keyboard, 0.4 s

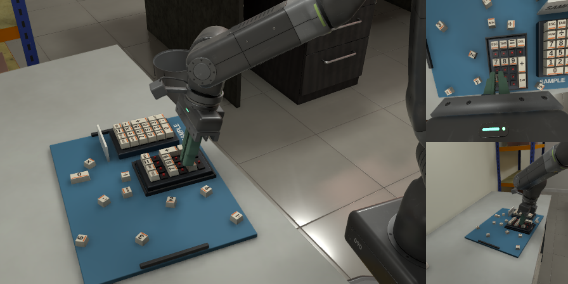R -53 623 776, -24 97 -10, -37 1 93, 6. Base. Camera 685, 0 60 80, 100 1 0

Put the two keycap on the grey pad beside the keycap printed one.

> a22 f1 s45 e18 z17
